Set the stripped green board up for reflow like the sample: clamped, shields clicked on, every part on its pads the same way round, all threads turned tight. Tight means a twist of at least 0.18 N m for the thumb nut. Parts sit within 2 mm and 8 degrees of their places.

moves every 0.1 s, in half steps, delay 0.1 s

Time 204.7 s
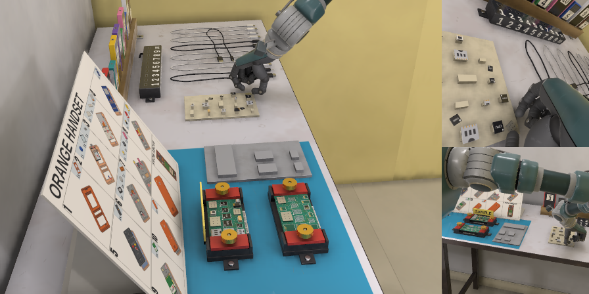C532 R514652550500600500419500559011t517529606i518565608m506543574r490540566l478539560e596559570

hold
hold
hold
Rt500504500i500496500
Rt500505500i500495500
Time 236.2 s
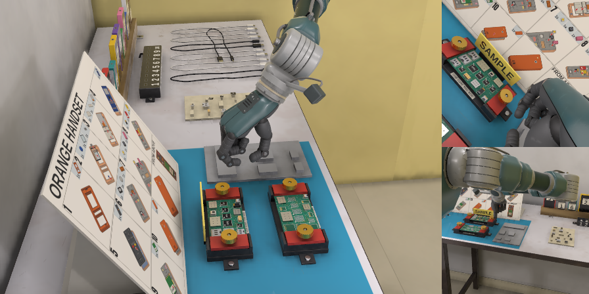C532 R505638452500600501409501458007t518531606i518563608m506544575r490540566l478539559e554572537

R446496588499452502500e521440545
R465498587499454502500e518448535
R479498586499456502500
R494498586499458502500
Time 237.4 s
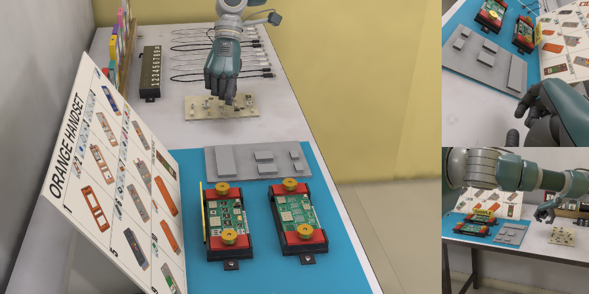C532 R503638516499600499488499401008t518531606i518563608m506544574r490540566l478539559e576563560

R534538589501458498500e488512491
R521554551501474498500
R509552521
R504536501
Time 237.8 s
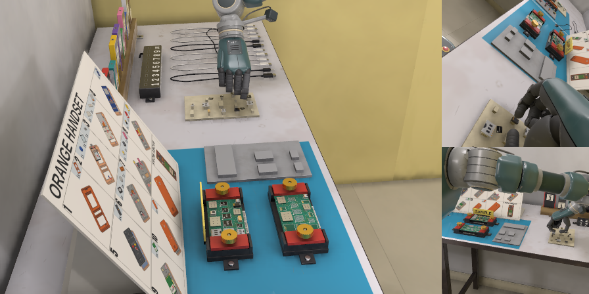C532 R508646531500600498513498401008t518531606i518563608m506544574r490540566l478539559e576565560

hold
R501502496
hold
hold
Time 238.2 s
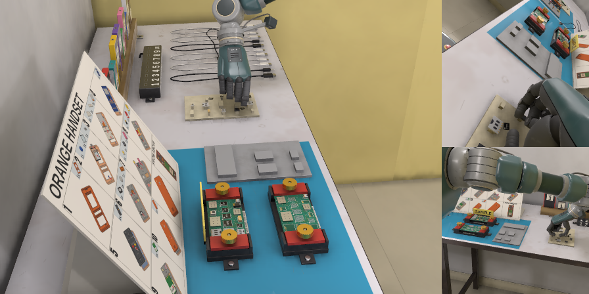C532 R508649531500600499513499401008t518531606i518563608m506544574r490540566l478539559e575567559

R503498499
hold
R503496499
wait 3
R503510497
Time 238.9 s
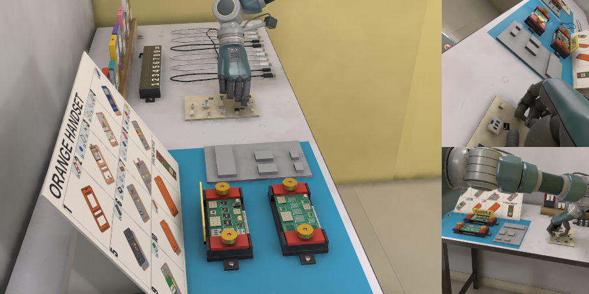C532 R508649532500600499513499401008t518531606i518563608m506544575r490540566l478539559e575567559

R504520495498500499500
R504526495
R503520497497500501500
R503512499
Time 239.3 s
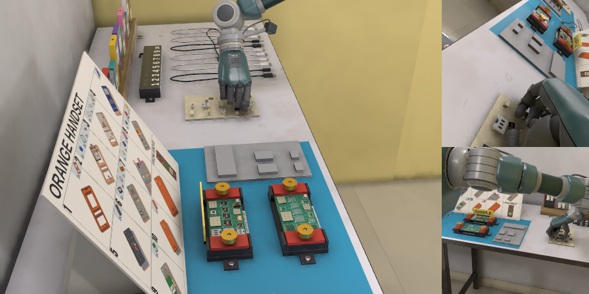C532 R508653531501600498513498401008t518531606i518563608m506544575r490540566l478539559e574569558

hold
Ri499500500
hold
Rt499500500
R501500496
R501500496500498500500
hold
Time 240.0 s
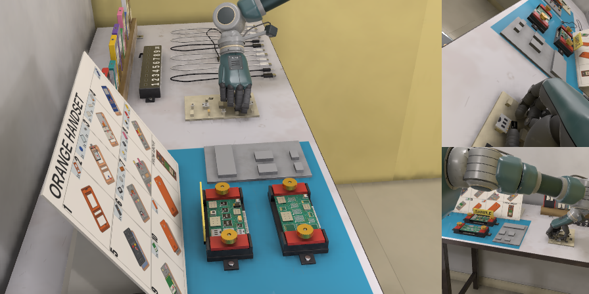C532 R509654531500600498513498401007t518531606i518563608m506544574r490540566l478539559e574570557

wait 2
Rt499502500i500497500
Rt500505500i501495500
hold
Ri501495500
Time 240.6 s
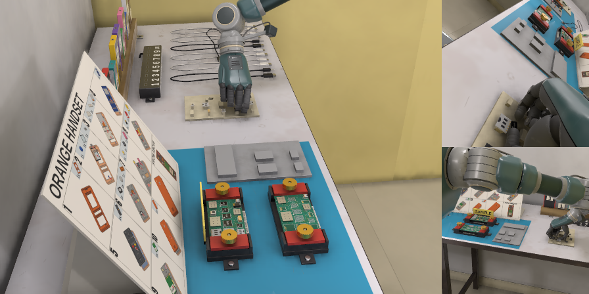C532 R509654531500600498514498401004t518533606i518560608m506543574r490540566l478539559e574570557

Ri500495500
R501498496i500495500
Rt499500500i500498500
Rt500500499m500500499r500500499
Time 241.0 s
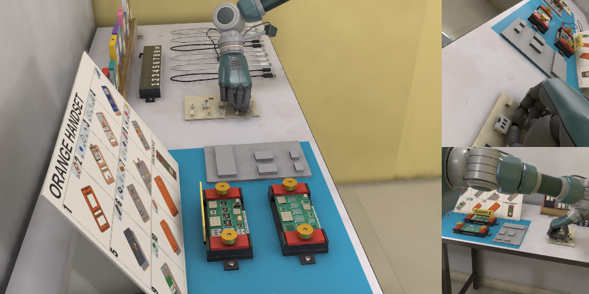C532 R509654531500600497514497401000t518535607i519556608m506543574r490540566l478539559e574570557

Rt500502498i500498498m500500497r500500497l501501498
Rt500503498i501497498
Rm500500497r500500497l501500497
R503492499t500503499m500500497r500500497l500500498
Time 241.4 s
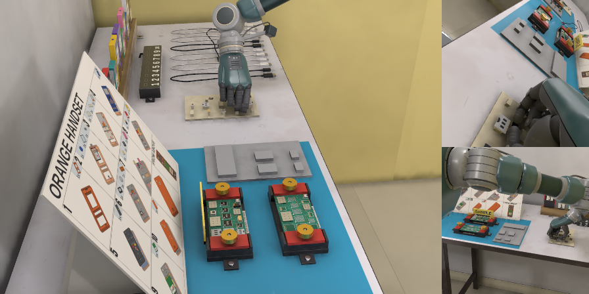C532 R508654531500600497514497401000t518535606i519556608m506544572r490540563l479540557e574570557

R503484499m500500497r500500497l500500498
R501478498i500497499m500500497l500501498
R503478499r500501498
R503486499i500498499
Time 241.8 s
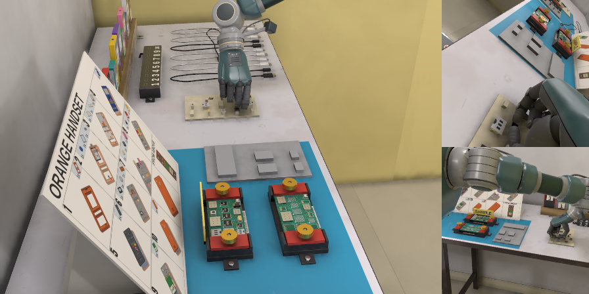C532 R508651531500600497514497401000t518535606i519555608m506544568r490540560l479540555e574569558

Rr500501500
hold
hold
R503476497
R500454494500502500500
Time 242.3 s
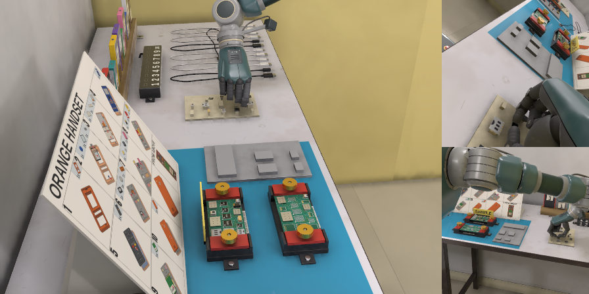C532 R508650531500600497514497401000t518535606i519556608m506544567r490541560l479541554e575568558

R481442473500518500500
R459450445500536500500e491478501
R435466414500556500500e484488491
R422484398502568501500e472498483
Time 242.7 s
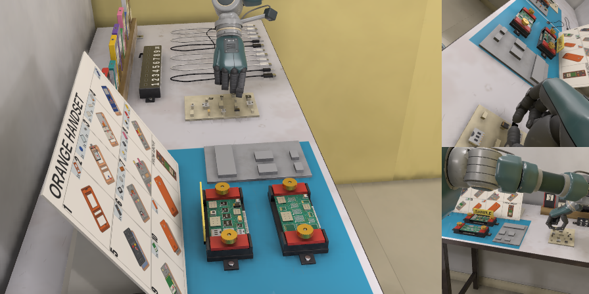C532 R504641526500600497502497400000t518535606i519556608m506544567r490541560l479541554e575564560

R420498388500574500500e465504475
R424498388500574500500e458496470
R447498401500566500500e461484474
R469498416501554503500i500497499e466476478
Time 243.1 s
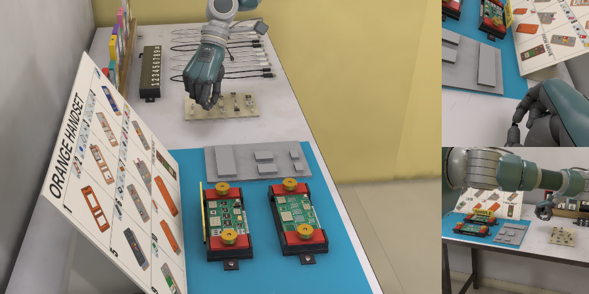C532 R489640505500600499455499411000t518535606i519556608m506544567r490541560l479541554e569564555

R483498429501548503500
R493498431500546500500r499500499
R515498435498542499500e485492488
R537500439498538499500e503516499
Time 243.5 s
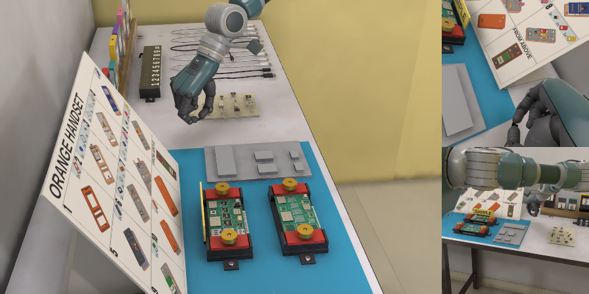C532 R483639490499600500427500432000t518535606i519556608m506544567r490541560l479541554e562558551

R547500446500536500500r500500501e510536502
R549506448502538501500e510546497
R553524448500536500500
R550538455500530500500
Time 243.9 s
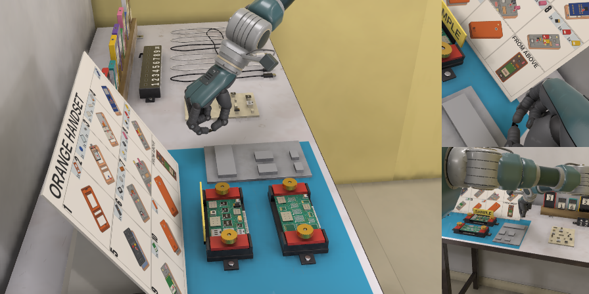C532 R491640479500600500412500452000t518535606i519556608m506544567r490541560l479541554e563563551

R532546474499518502500
R512540492
R502524501
hold
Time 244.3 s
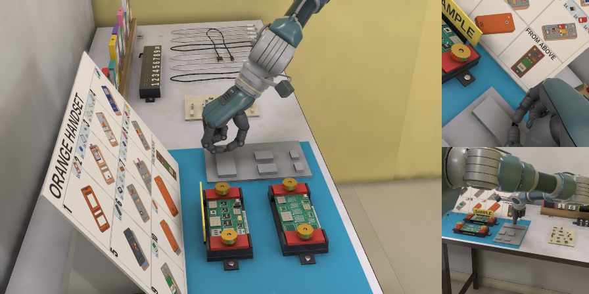C532 R498648473499600500406499465000t518535606i519556608m506544567r490541560l479541554e564571548

hold
R501510498
R501522498
R501520498501500498500
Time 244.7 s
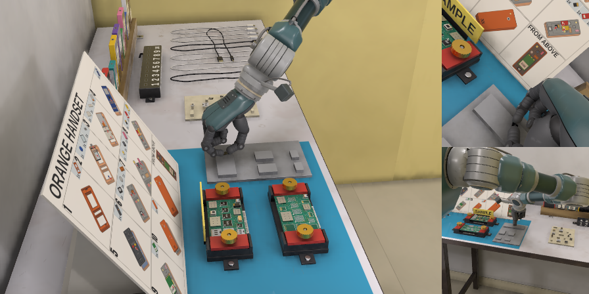C532 R498649473499600500406499465000t518535606i519556608m506544567r490541560l479541554e564572548

hold
hold
hold
Rt500501499i500498499
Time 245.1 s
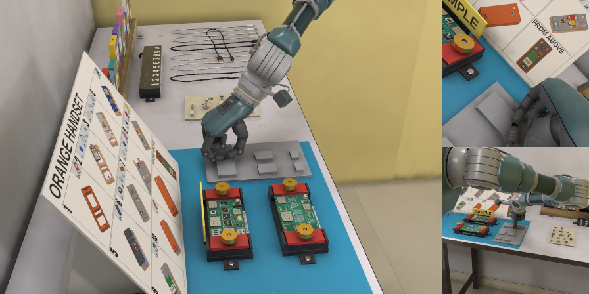C532 R498652473500600500406500465000t518535606i519555608m506544567r490541560l479541554e563573547

Rt500499500i500499500
Ri500501500
Rt500498500i500502500
Rt500497500i499503500
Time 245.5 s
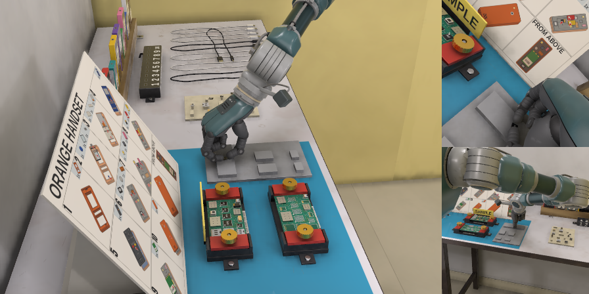C532 R498652473500600500406500465001t518534606i519556608m506543567r490541560l479541554e563573547

Rt500497500i499504500
Rt500499500
Rt500501500i500502500
R503486499
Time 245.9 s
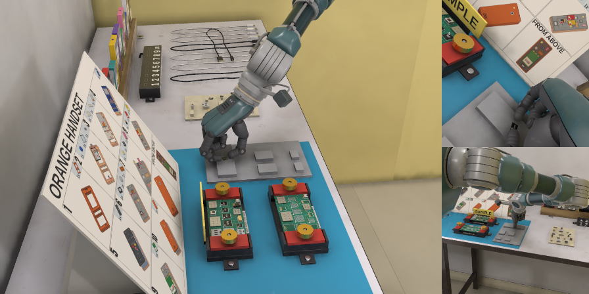C532 R498652473500600500406500465006t518531606i518560608m506543567r490541560l479541554e563573547

R503464499
R491444496500490500500i500502500m500500502r500500502l500500502
R471436491500472500500m500500504r500499503
R457448489500458500500m500500505e471444491
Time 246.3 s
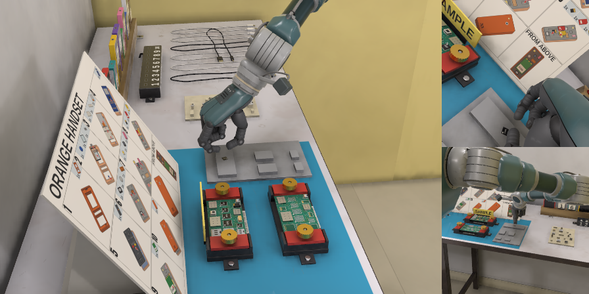C532 R496645473500600500408500461005t518532606i518561608m506543568r490541561l478540555e563570548

R452472490500450500500m500500504r500499503l500500502e463448479
R454492492500450500500m500500503r500500502
R455500493499450502500r500500502
R481504494499446502500l500500501
